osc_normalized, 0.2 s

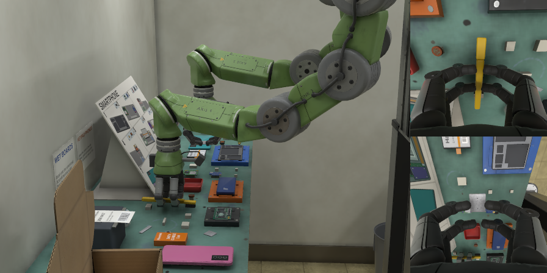R 439 -292 86, -1 1 -100, -100 0 1, 21, tips 18 -20 131, 18 17 130, -18 12 128, -18 -12 128. L 502 -9 11, 0 0 -100, 5 100 0, 6, tips 18 12 129, 18 -9 128, -18 -10 128, -18 11 128. Base. Camera 286 1303 564, 9 -96 -27, -100 -9 -2

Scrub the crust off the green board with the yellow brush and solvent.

[0.000, 0.000, 0.000, 0.000, 0.000, 0.000, 0.90, 0.000, 0.000, 0.000, 0.000, 0.000, 0.000, 0.000, 0.000, 0.000, 0.000, 0.000, 0.000, 0.049, 0.023, 0.150, -0.011, -0.006, -0.363, 1.00, 0.000, 0.000, 0.000, 0.000, 0.000, 0.000, 0.000, 0.000, 0.000, 0.000, 0.000, 0.000, 0.000, 0.000, 0.000]
